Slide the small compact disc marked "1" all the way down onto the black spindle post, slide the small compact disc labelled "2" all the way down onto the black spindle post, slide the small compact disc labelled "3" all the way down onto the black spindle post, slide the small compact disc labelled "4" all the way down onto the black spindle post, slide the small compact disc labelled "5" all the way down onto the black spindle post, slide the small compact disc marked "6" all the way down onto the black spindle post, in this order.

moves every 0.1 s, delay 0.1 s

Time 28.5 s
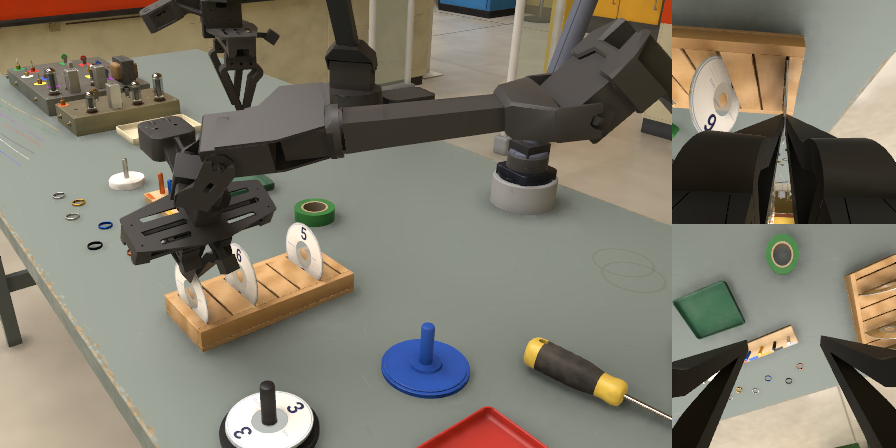C527 R467567476501600501526501403066 L461595411470587539423502437001

L498476499500500503500
L499456497500499505500
L505440489500499505500
L511426482500499505500
L517417474499499507500
L522422466496498509500
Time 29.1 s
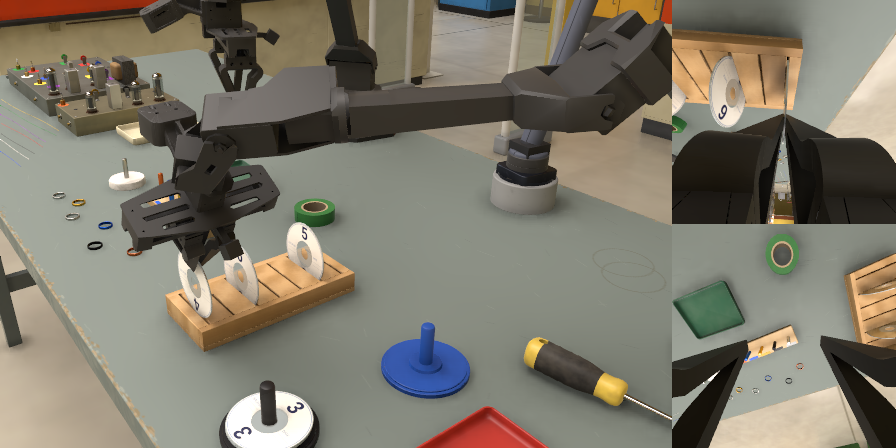C527 R467567476501600501526501403066 L463588408471588539423503437000

L521442458491496514500
L519464455485494520500
L520484456480495525500
L523496459477496527500
L527500462475499527500
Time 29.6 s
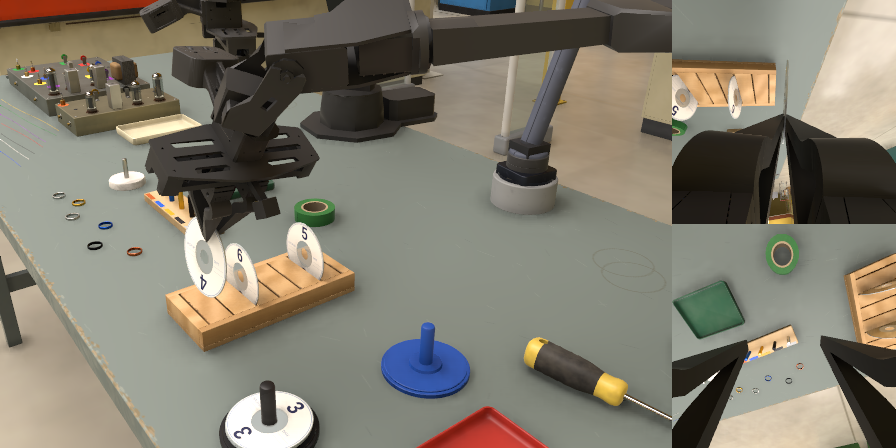C527 R467567476501600501526501403066 L470574393456586525427482434000

L527502463474501527500
L525502466474504528500
L521502469474506528500
L516505474474508527500
L512508480475510526500
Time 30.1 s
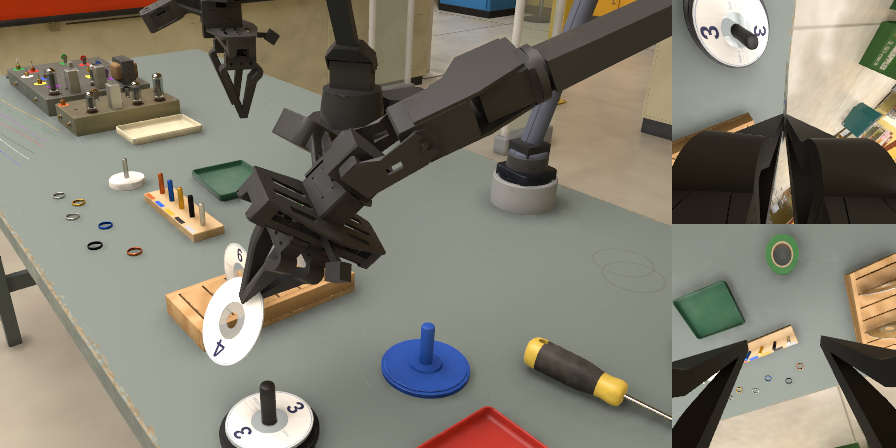C527 R467567476501600501526501403066 L481582379429571499439438450000

L508505487476512526500
L507501493478513527500
L509504499481514526500
L514508506484514522500
L515511508489511515500
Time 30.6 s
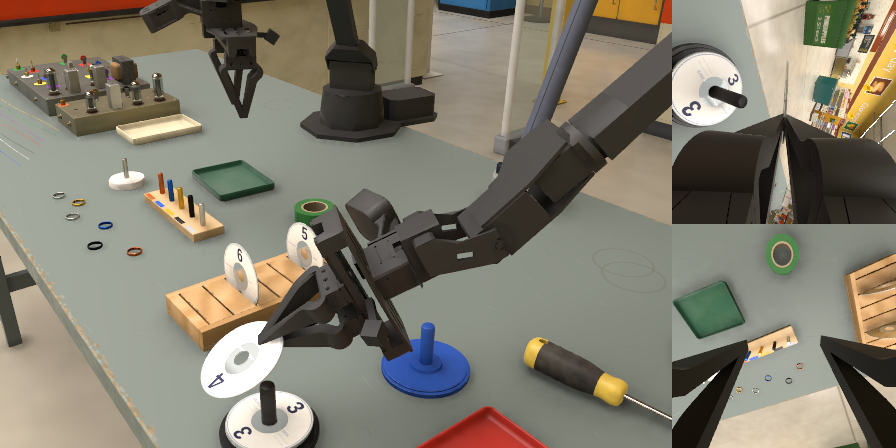C527 R467567476501600501526501403066 L485587373409541494461410484000

L513514507494507507500
L509512504498503502500
L506509502
L503504500500501500500
L502502499500500500500
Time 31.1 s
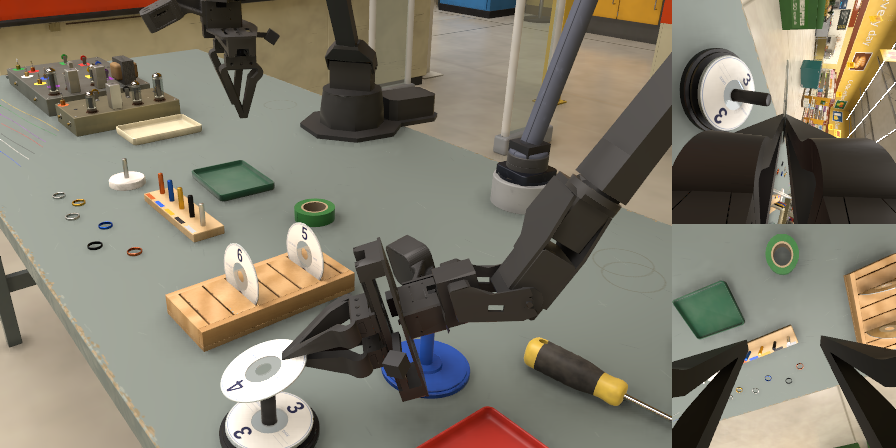C527 R467567476501600501526501403066 L489592376405530500470405496000

hold
hold
hold
hold
L496497498
L493496497500500502500
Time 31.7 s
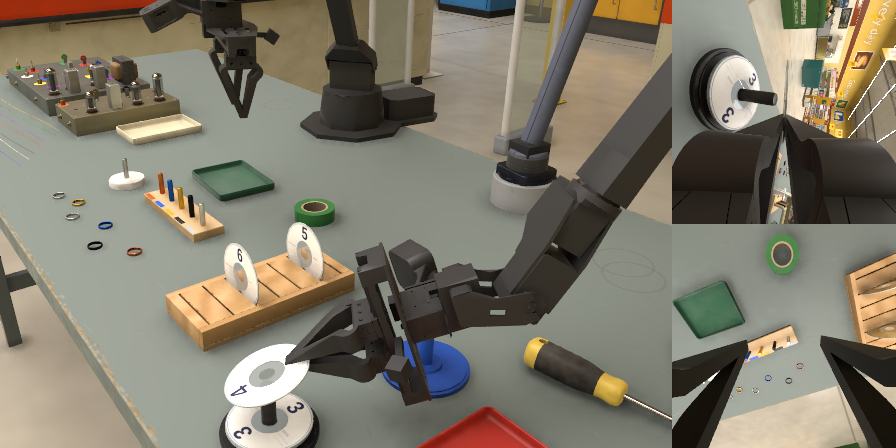C527 R467567476501600501526501403066 L490594376405531501469405496000

L493497496
L493497496500499502500
L498500497501499500500
L501503499501499499500
L503504500
